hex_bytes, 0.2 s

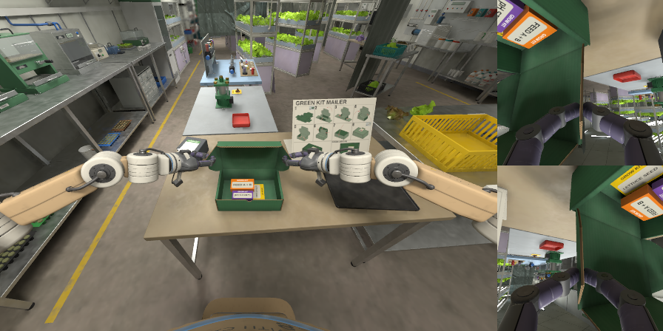R 144 403 457, -51 49 71, -81 0 -58, 0, tips 0 -7 145, 0 7 146. L -140 404 456, 51 49 71, -81 0 58, 0, tips 0 9 145, 0 -5 145. Base. Head 0 44. Camera 598, 0 70 72, 100 0 0

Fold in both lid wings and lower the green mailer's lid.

84F8E67F48CC778877FFF80080080080080080084F71D7F673378C78BFFF800800800800800800800800800800800
